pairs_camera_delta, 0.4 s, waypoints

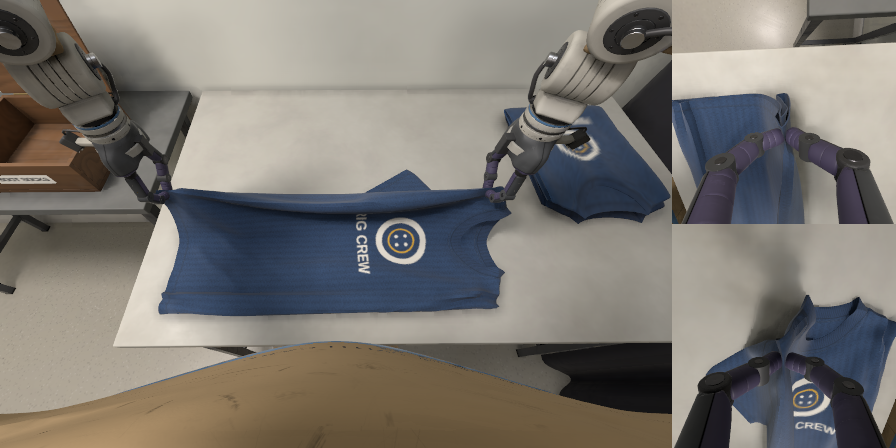R 292 -65 532, 0 49 87, 1 87 -49, 0, tips 0 -9 144, 0 8 144. L -324 -62 532, 0 49 87, -1 -87 49, 0, tips 0 9 144, 0 -7 144. Base. Head 0 60. Camera 558, 0 -49 -87

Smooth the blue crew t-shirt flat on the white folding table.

R: position x=+0 y=-5 z=-39 rotation rx=-0.1 ry=-0.1 rz=-0.1 thumb thumb_x=+0 thumb_y=+25 thumb_z=-15 index index_x=+0 index_y=-35 index_z=-24 | L: position x=+0 y=-5 z=-39 rotation rx=-0.1 ry=-0.1 rz=+0.0 thumb thumb_x=+0 thumb_y=-25 thumb_z=-16 index index_x=+0 index_y=+36 index_z=-26 | base forward=+0 left=+0 turn_left=+0.0
